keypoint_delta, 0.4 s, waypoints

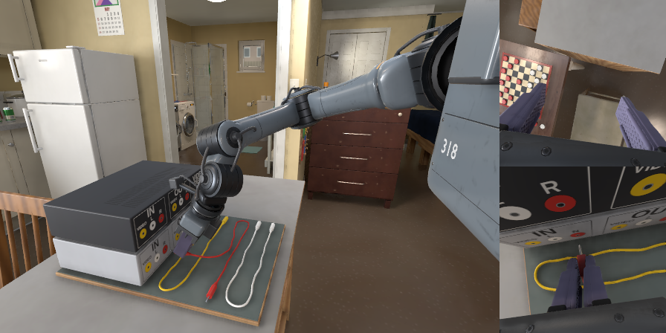R -154 370 505, -47 87 13, 27 0 96, 10. L -313 24 -72, -18 94 29, 95 24 -19, 94. Base. Camera 428, 0 32 95, 100 0 0

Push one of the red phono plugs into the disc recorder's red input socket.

R490499502505502511500501491 L500500500 B500500500
